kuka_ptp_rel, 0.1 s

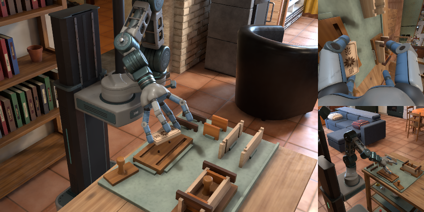R joints -54 135 4 134 -46 11 3, 445 -162 146, 74 -20 -64, 23 -82 53, 135, tips 0 -86 158, 67 0 161, 0 68 161, -87 0 158. Torso joints 555. Base. Camera 950 -983 803, -48 71 -51, 82 57 2

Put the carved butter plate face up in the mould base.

PTP_REL {A1 3.94, A2 -1.97, A3 1.16, A4 -0.12, A5 -1.97, A6 2.99, A7 -4.16}
GRIP(120.4)
